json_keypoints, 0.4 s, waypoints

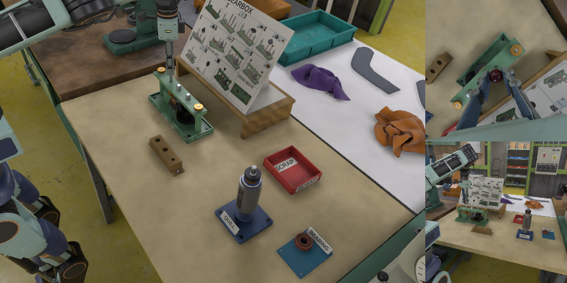R 619 -3 182, 0 0 -100, 57 82 0, 29. Base. Camera 65 -837 826, 48 52 -71, 76 -64 5
{"arm": {"points": [619.0, -2.4, 301.7, 605.3, -22.7, 181.8, 633.1, 17.4, 181.7]}, "base": [0.0, 0.0, 0.000]}

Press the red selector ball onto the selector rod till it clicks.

{"arm": {"points": [619.3, -2.3, 292.2, 607.6, -19.6, 172.2, 631.3, 14.6, 172.2]}, "base": [0.1, -0.7, 0.000]}
